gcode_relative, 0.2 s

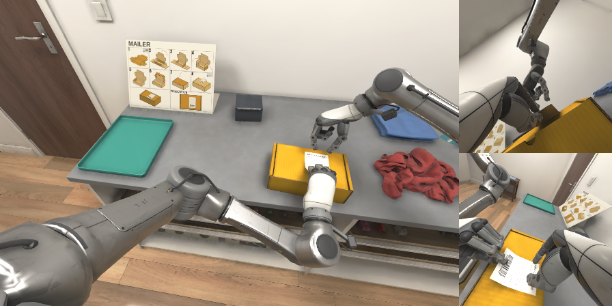R 640 -211 129, -21 1 -98, 25 97 -4, 12, tips 15 31 134, 17 71 135, 6 47 80, -10 43 71. L 565 -196 99, 88 -8 -47, -47 4 -88, 0, tips 18 -45 133, 18 -55 134, 7 -49 68, -11 -46 60. Base. Head 9 46. Camera 136 10 590, 69 10 -72, 15 -99 0

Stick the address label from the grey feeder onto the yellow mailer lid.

T1 G91 G1 X-2.8 Y5.1 Z-21.4 A0.0 B0.0 C0.0 S14.0
